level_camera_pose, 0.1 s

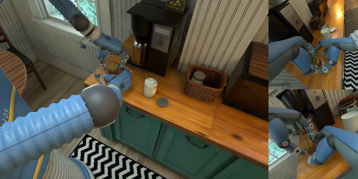R -103 802 820, -40 45 80, 89 0 45, 79, tips 27 22 198, 42 127 200, 11 126 199, -18 66 97. L -105 741 826, 0 100 0, -98 0 -21, 64, tips 29 -29 198, 42 -119 200, 11 -119 199, -19 -67 97. Camera 1768, 2 76 65, 100 -3 0
R474700455460545580589500545079t500500500i500500500m500500500r500500500 L474685456500600500402500479064t500500500i500500500m500500500r500500500

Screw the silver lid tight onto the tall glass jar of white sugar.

Rt499500499m500501500r500499508 L474685456500600500402500479063t498498500m501499500r501502508
